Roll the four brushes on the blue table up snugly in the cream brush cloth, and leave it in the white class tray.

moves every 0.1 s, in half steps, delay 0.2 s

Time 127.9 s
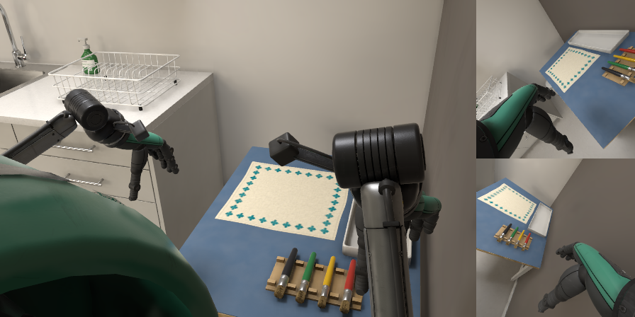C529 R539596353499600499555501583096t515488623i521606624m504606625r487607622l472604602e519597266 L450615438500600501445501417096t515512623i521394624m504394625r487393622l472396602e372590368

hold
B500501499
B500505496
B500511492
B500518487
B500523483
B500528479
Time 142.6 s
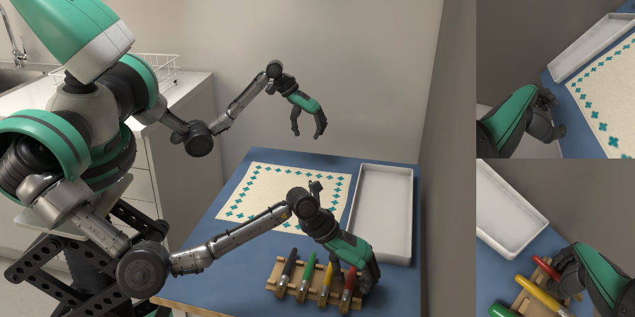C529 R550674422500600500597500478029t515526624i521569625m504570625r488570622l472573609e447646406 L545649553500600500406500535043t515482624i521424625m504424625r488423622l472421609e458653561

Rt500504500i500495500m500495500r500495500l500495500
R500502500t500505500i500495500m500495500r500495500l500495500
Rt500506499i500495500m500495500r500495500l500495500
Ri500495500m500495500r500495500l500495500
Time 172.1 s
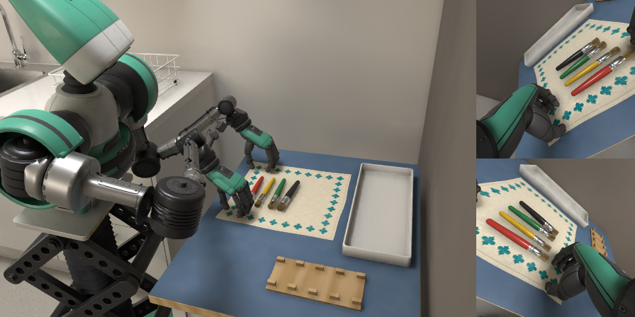C529 R487674494500600501594501465036t515520625i521572625m504571625r488571622l473574609e465618417 L508673547500600500406500535037t514480624i521429625m504428625r488429622l472426609e415668557

R508506496t500505500i500494500m500495500r500495500l500495500 L508508498t500494500i500504500m500504500r500505500l500505500
R508506496t500506500i500494500r500495500l500495500 L508508498i500504500m500504500r500505500l500505500
R508506496t500506500i500494500m500495500r500494500l500495500 L508508498t500494499i500504500m500504500r500505500l500505500
R508506498t500507499i500494499m500495500r500494500l500495500 L508508498t501493499i500504500m500504500r500505500l500506500
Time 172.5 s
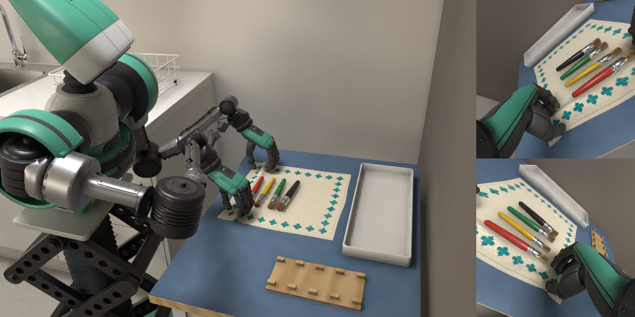C529 R488674494499600501594501466028t515523625i521566626m504565625r488565622l473569609e465618416 L509673546500600500406500535030t515479625i521433625m504433625r488435622l472432609e416668558

R508506498t500507499i500494499m500495500r500494500l500495500 L508508498i500504500m500504500r500505500l500506500
R508506498t500507500i500494500m500495500r500494500l500495500 L508508500t501495500i500504500m500504500r500505500l500506500
R508504496t500505500m500495500r500494500l500495500 L508508500t500496500i500503500m500504500r500505500l501506500
R508504496t500505500i500496500m500495500r500494500l500495500 L508508498t500496500i500503500m500504500r500505500l501506500
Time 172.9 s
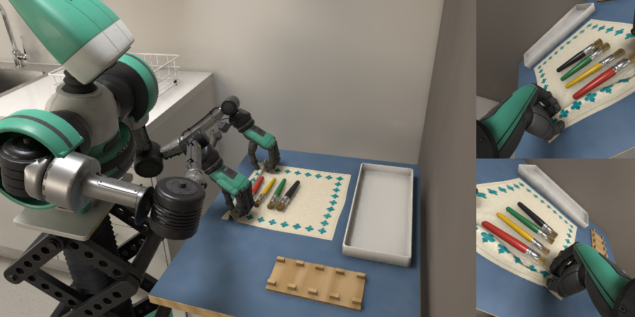C529 R489674493499600501594501466016t515529624i521559625m504560625r488558622l472563609e465617416 L510673546500600500406500535019t515473624i521439625m504438625r488441622l472439609e417668557

R508506496t500507500i500494500m500495500r500494500l500495500 L508508498t500495500i500503500m500504500r500505500l500506500
R508506498m500495500r500494500l500494500 L508508498t500494500i500503500m500504500r500505500l500506500
R506504498t500507500i500494499m500495500l500494500 Lt500494500i500503500m500504500r500506500l500505500
Rt500508499m500495500l500494500 L504506500t500493500i500504501m500504501
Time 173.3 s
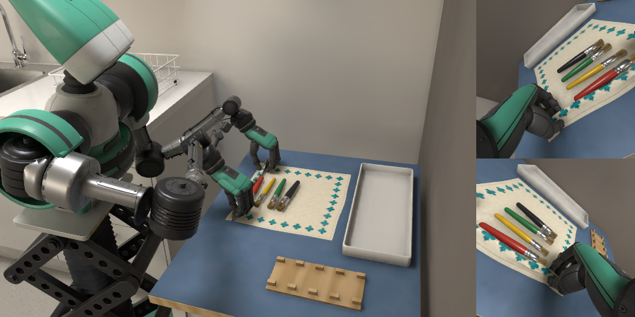C529 R490674493499600501594501466005t515533625i521553626m504554625r488551622l472556609e465617415 L511673545500600500406500535013t515471624i521443625m504443625r488447622l472446609e418668558

R504502498t500509499m500496500 L502504500t500493499m500504500
R504500500i499497499 L502502500t500492500i500505500m500505500
R504492498t501509497i499495498m501498499 L504494500t500494500i500506499m500505500
R504482498t501513496i499492497m501497498 L506484498t500494500
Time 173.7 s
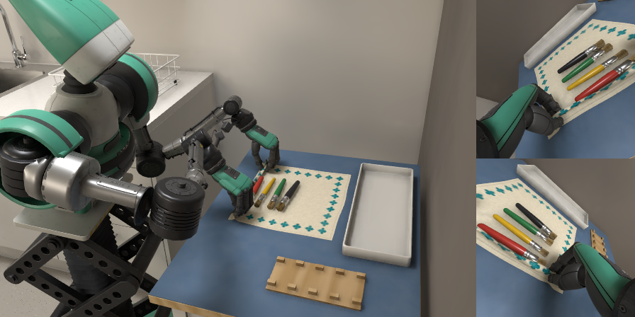C529 R491674493499600501594501465000t515537626i522550626m504548626r488547622l472549610e465617415 L512673545500600500406500535002t515465625i521447626m504448625r488453622l472451610e419668558

R510470496t501515495i499490497m501496498 L510472496t500491499i500505498
R514466496 L512466496t500492498m500502499
R514466496 L514466496t501487496i500506498m500503498
R510474496e504482496 L512472496t502483494i499508497m500505497
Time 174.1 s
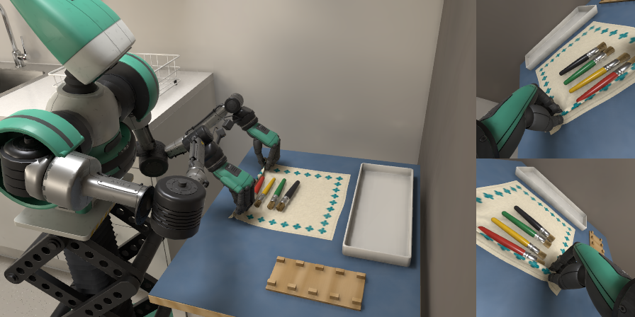C529 R492671492499600500594501465000t515538626i522551626m504548626r488546622l472549609e466616415 L513670545500600500406500535000t515463626i521450626m504451626r488453622l472451609e421668558

R506484498 L506484498m500504498
hold
hold
hold
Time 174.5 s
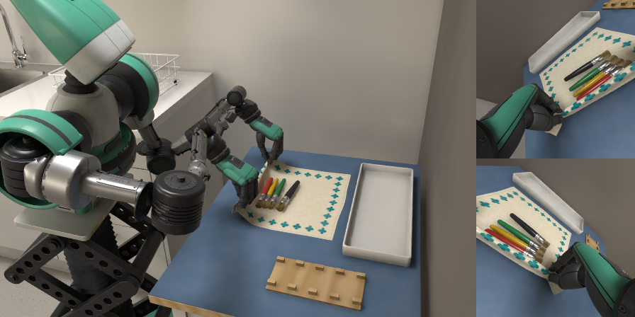C529 R495666491500600500594500465000t515538626i522550626m504548626r488547622l472549609e466613414 L515665544500600500406500535000t515462626i521449626m503452625r488453622l472451609e427667559

L500500500
hold
hold
R510490496 L510490496
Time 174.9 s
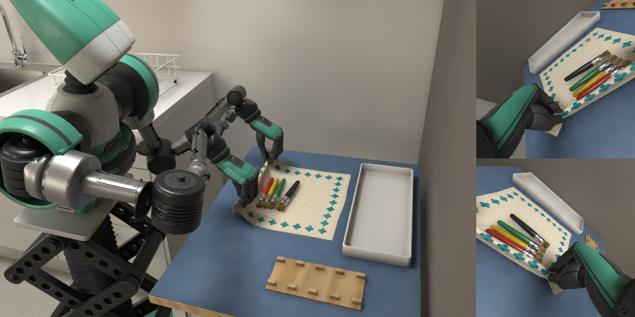C529 R495665491500600500594500465000t515538626i522550626m504548626r488546622l472549609e466613414 L515665544500600500406500535000t515462625i521449626m503452626r488453622l472451609e427667559

R520478493 L520478493
R532466489 L532466491
R538462487 L538462489
R544462485 L542464487
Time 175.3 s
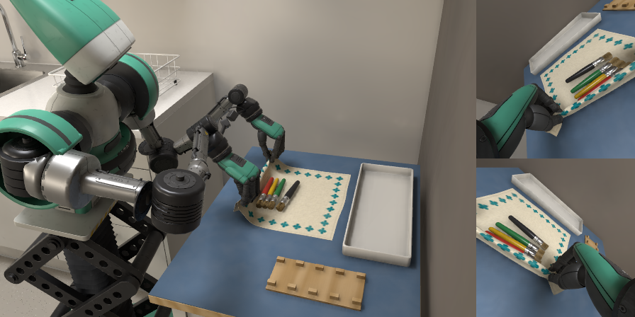C529 R496664491500600500594500465000t515538626i522550626m504548626r488546622l472549609e466612413 L517663543500600500406500535000t515462625i521449626m503452626r488453622l472451609e430666559

R544468485 L544468485
R546478483 L544478483
R548484483e500484492 L546486483
R547494481e500488492 L547496481
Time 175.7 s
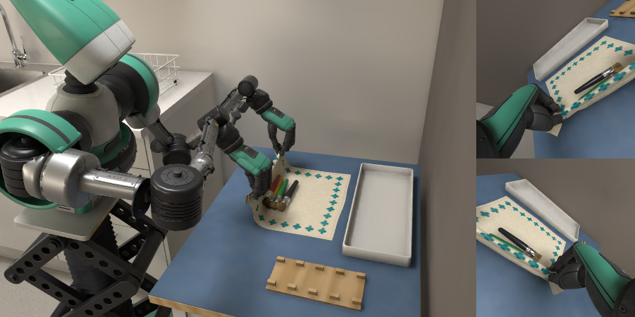C529 R505657488499600500594501465000t515538626i522550626m504548626r488546622l472549609e467608412 L525656541500600500406500535000t515462625i521449626m503452626r488453622l472451609e441663559

R547502481e500492494 L548502483
R547512481 L547510481
R547514481 L547514481
R545522481 L546522483
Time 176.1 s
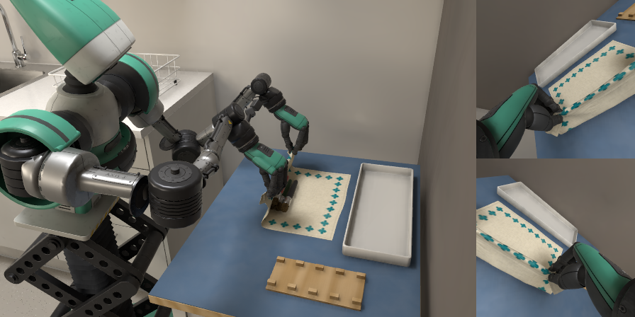C529 R514655485499600500594501465000t515538626i522550626m504548626r488546622l472549609e467606410 L534655537500600500406500535000t515462625i521449626m503452626r488453622l472451609e449660558

R544528483 L544530483502500498500
R538540485 L538540485
R528548489 L528546489
R518550492 L518548494
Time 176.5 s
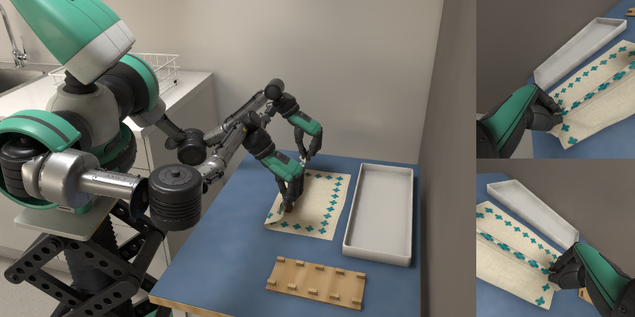C529 R524660481499600500594501466000t515538626i522550626m504548626r488546622l472549609e466608410 L544659534500600500406500535000t515462625i521449626m503452626r488453622l472451609e454658555

R508546496e498516504 L508548496
R502542498e498512504 L502542500
R498534502 L496534502
R488520504 L488518504
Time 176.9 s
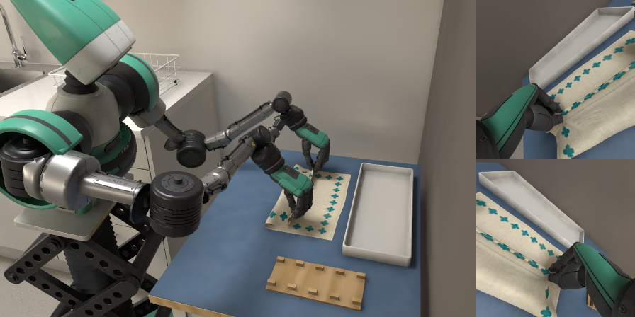C529 R528669479499600500594501465000t515538626i522550626m504548626r488546622l472549609e466612411 L548669532500600500406500535000t515462625i521449626m503452626r488453622l472451609e453659554

R478508507 L478508507
R482500504 L482504506
hold
L498504502
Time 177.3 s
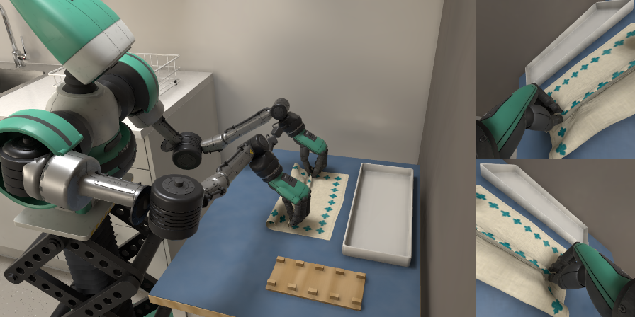C529 R526674480500600500594501465000t515538626i522550626m504548626r488546622l472549609e465614411 L546673533501600500406501535000t515462625i521449626m503452626r488453622l472451609e450660554

hold
Lt501485495
hold
Rt501512496i498494498m500499499r500503500l500503500 Lt501489496i500506498m501501499r500497500l499497500
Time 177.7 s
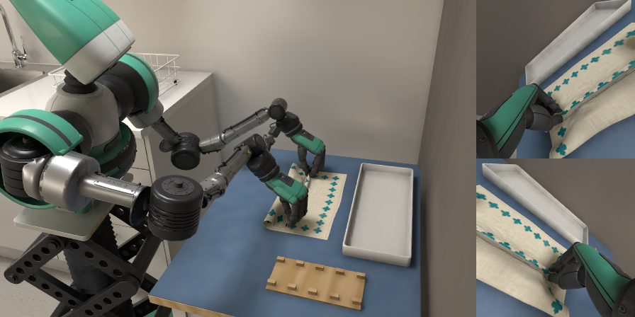C529 R525674480500600500594501465000t515538626i522550626m504548626r488546622l472549609e465614411 L546673533501600500406501535000t515461625i521449626m503452626r488453622l472451609e449661555

R502498500t501499498i499507501m499511500r499513501l498512501 L500502500t501502499i500494501m500489501r499490501l497489501
R504496500t500484499i500521501m499523500r499523502l499524501 L502498500t500516499i500481500m500474502r499479501l498478501
R504492500t501479499i499524500m500526500r499529501l500521500 L504496498t500522500i499478500m500474500r500477500l500477500
R506484498t500480500i499520499m500517500r501519499l502517499 L508486498t500523499i499480499m501481499r501484499e514496492
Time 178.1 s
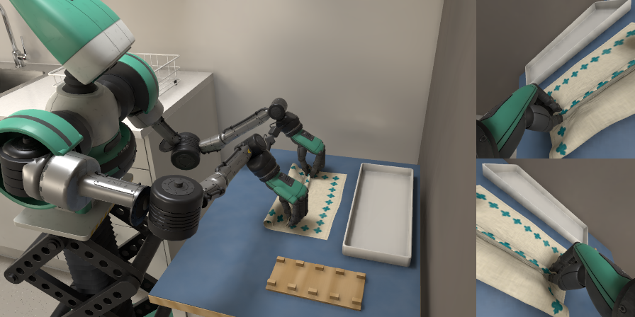C529 R525674480499600500594501465000t515538625i521552626m504553626r487554623l471556610e465614411 L545673533500600500406500535000t515461624i521446626m504447626r487447622l470445610e449661555

R510472496t500490499i499511498m500509499r501509498 L512472496t500511500i500489499m501491498r501492499l501492499
R520464491t500497500l501506499 L520462491t500503500i500496499m500497499r500494499l502494499
R530462487 L530462487
R542472483 L542472483m500501500r500497500
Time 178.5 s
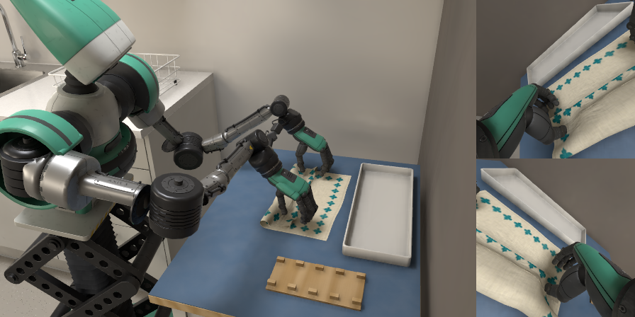C529 R527670480500600500594500466043t515517624i521575626m504575625r487577622l472576610e466613411 L547669533500600500406500535045t515484624i521424626m504423625r488427622l471425610e451660554

R549486479e504486506 L549486479l500499500
R549506479 L549504477
R542524481 L542524481
R528536487 L528536487
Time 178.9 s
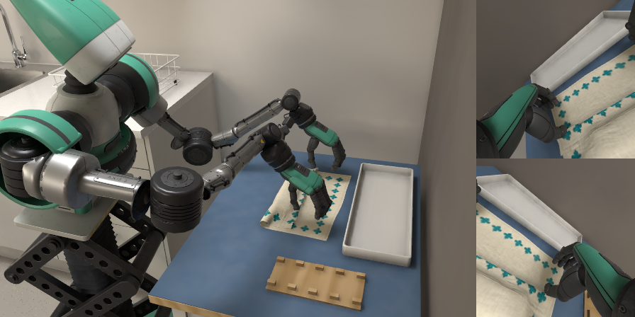C529 R535666476499600500594501465044t515517624i521576625m504577625r487577622l472579609e466610411 L556665529500600500406500535044t515483625i521424625m504424625r488423622l473421609e459655551

R514536494 L514536494
R504530500 L504530498
R500522500 L500524500
R498516500 L500516500
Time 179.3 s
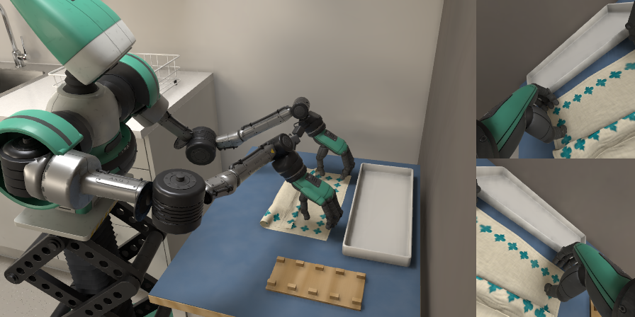C529 R541672474499600500594501466044t515517624i521576625m504577625r487577622l472579609e466612413 L561671527500600500406500535044t515483625i521424625m504424625r488423622l472421609e462654549

hold
hold
R502502500
hold
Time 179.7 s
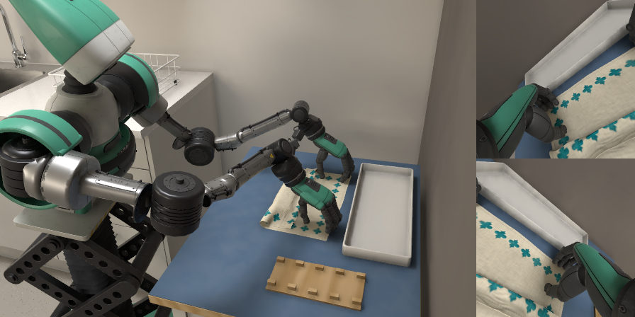C529 R540675474499600500594501466044t515517624i521576625m504577625r487577622l472579609e466614414 L561673527501600500406501535044t515483625i521424625m504424625r488423622l472421609e461654549

Rt500504500i500498500m500498500r500497500l500497500 Lt500496500i500502501m500502501r500503500l500503500
R498504502t500506500i500496500m500495500r500495500l500494500 L498508500t500494499i500504500m500504500r500505500l500505500
R496506502r500495500 L496508502t500494500i500505500m500505500r500505500l500505500
R496506502t500505500i500496500m500496500r500494500l500494500 L492508502t500495500i500506500m500505500r500505500l500505500
R496506502t500505500i500496500m500496500r500494500l500495500 L492506504m500505500r500505500l500505500
R496506502i500496500m500496500r500494500l500495500 L494508504t500496500i500505500m500505500r500505500l500505500
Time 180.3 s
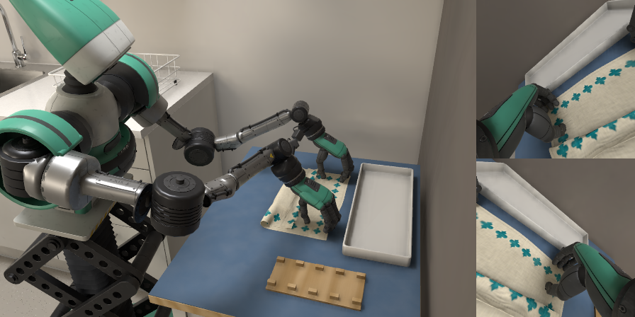C529 R540675474499600500594501466037t515521625i521573625m504573625r487573622l472574609e466614414 L561673527501600500406501535037t515479624i521427625m504427625r488428622l472425609e461654549

R494506502t500505500i500496500m500496500r500494500l500495500 L494508504t500496500i500506500m500505500r500505500l500505500
Rt501505500i500496500m500496500r500494500l500495500 L494508504t500496500i500506500m500505500r500505500l500505500
R496506502t500505500i500496500m500496500r500494500l500495500 L494508504t500496500i500505500m500505500r500505500l500505500
R496506502t500505500i500496500m500496500r500494500l500495500 L494508504t500496500i500506500m500505500r500505500l500505500
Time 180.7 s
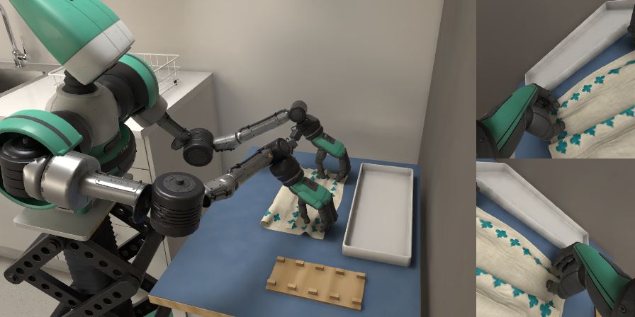C529 R539675475499600500594501466028t515525624i521568625m504568625r487565622l472568609e466614413 L560673527501600500406501535026t515474624i521432626m504433625r488434622l472431609e460655549

R494508502t500505500i500496500m500496500r500494500l500495500 L492508504t500496500i500506500m500505500r500505500l500505500
R494508502t501505500i500496500m500496500r500494500l500495500 L492508504t500496500i500506500m500505500r500505500l501505500
R494508502t501505500i500496500m500495500r500494500l500495500 L494508504t500496500i500506500m500505500r500505500l501505500
R494506502t501505500i500496500m500495500r500494500l500495500 L494508504t500496500i500506500m500505500r500505500l500505500
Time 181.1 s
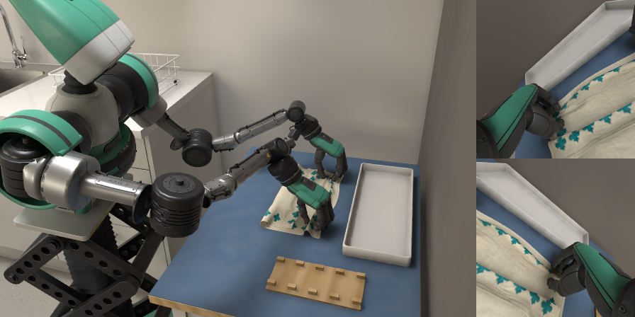C529 R538675475500600500594501466019t514530625i521564625m504563625r487558622l472562609e466614413 L559673528501600500406501535015t515470624i521439626m504439625r488440622l472438609e459656550

Rt501505500i501496500m500495500r500494499l500495500 L494508504t500496500i500506500m500505500r500505500l500505500
R496508502t501505500i501496500m500495500r500494499l501495500 L492508504t500495500i500507499m500505500r500505500l500505500
R496506502t500506500i500496500m500495500l501495500 L492508504t500496500i500507499m500505500r500505500l500505500
R496506502t500506500i500495500m500495500r500498500l500495500 Lt499495500i500506499m500505500r500505500l500505500
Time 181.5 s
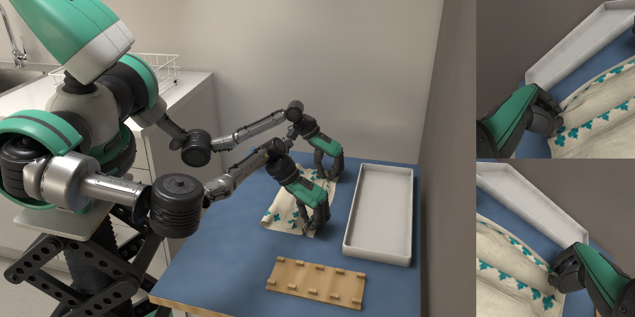C529 R537675476500600500594501466008t515535625i521559625m504557625r487551622l472555609e466614413 L558673528501600500406501535004t515465624i521446626m504446625r488446622l472444609e458656550

Rt501506500i500495500m500495500 L498506502t499495500m500505500r500504500l500504500
R500504500t501507500i500495500m500495500l500498500 L500504502t499498499i500503499m500501499
R500502500i500494499m501494499 L500502502500500502500t500491497i500506498m500503498
R498494500t501502498i500493498e502490498 L498494502t501487496i499508497m500504498
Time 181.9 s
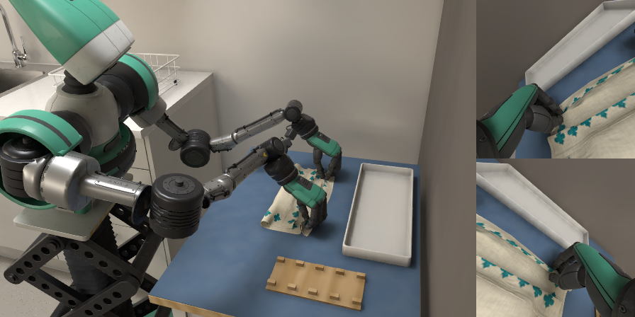C529 R536675476500600500594500466000t514540625i521554626m503553626r487547621l472550609e466614413 L557673529501600500406501535000t515463625i521450626m504450626r487452622l472450609e458657550

R496484502t500508497i499494498 L494484502t501486496i499508497
R490472504t500514496i499493498m500495498 L490472504
R486466506t501519495i499492498m500495498 L486464506
R486466504t501518495i499492497 L486466506
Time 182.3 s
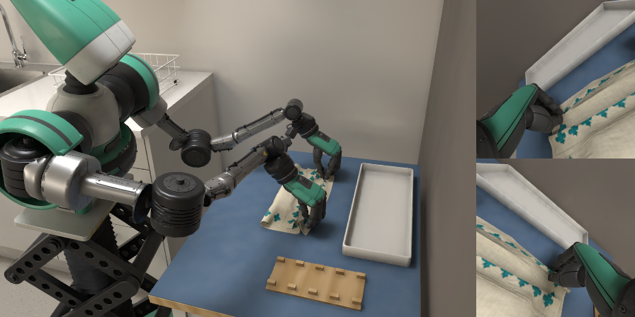C529 R536673476499600500594501465000t515538626i522551626m504549626r487547621l472549609e466613412 L556672529500600500406500535000t515461625i521450626m504453625r487453622l472451609e458656551

R488472504t501518495i499491497 L488472506
R492484502 L492484504
Lt501496499i499501500m500498500r500496500l500498500
Ll500496500
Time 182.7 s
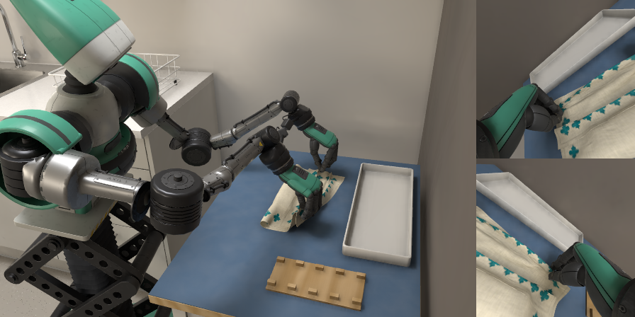C529 R533667477500600500594500465000t515541626i522553626m504550627r487547621l472549609e466610411 L554665530500600500406500535000t514459624i521452625m504453625r487453622l472451609e458656552

Lt501495498m500499499
Lr500499500
Lt502496499i500501500
Lt502496499
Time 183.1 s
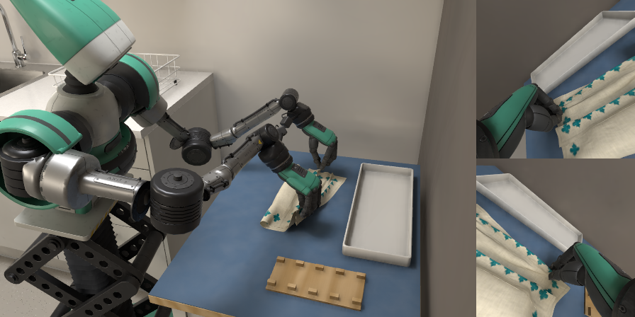C529 R533666477500600500594500465000t515541626i522552626m504550627r487547621l472549609e466610411 L553665530500600500406500535000t514459624i521451625m504451625r488449622l472448609e458656552

L504502494t501498499i500499499m500498500r500498500l500499500
L514508486500504500500t501506500i501493501m500492501r500492500l499494500
L521512477500506500500t501514500i501485500m500485501r500488500l500486500
L525516471500508500500t501515501i500484500m500489500r500485500
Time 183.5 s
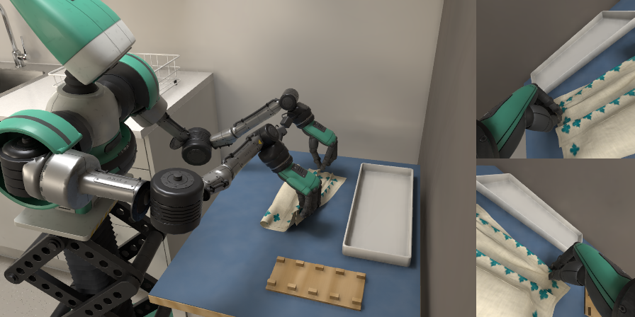C529 R533666477500600500594501465000t515541626i522552626m504550627r487547621l472549609e466610411 L553665530500600500406500535000t514459624i521449626m504450625r488449622l472447609e458656552

L523516473500506500500m500488500r500489500
L519518479500504500500l501494500
L512520488t500502500
L504522494500502500500
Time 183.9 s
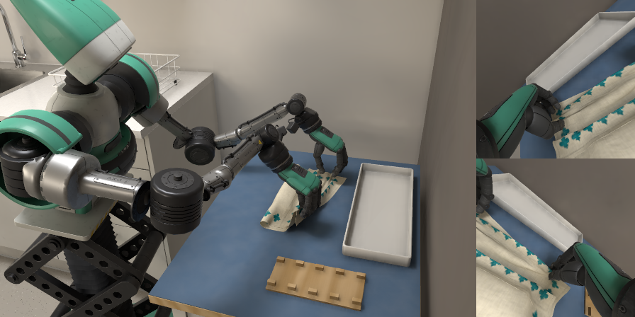C529 R533666477499600500594501465000t515541626i522552626m504550627r487547621l472549609e466610411 L558668525500600500408500539023t515473624i521434625m504436625r487434622l472433609e462654549

L500522498
L498520500
L500514500
hold
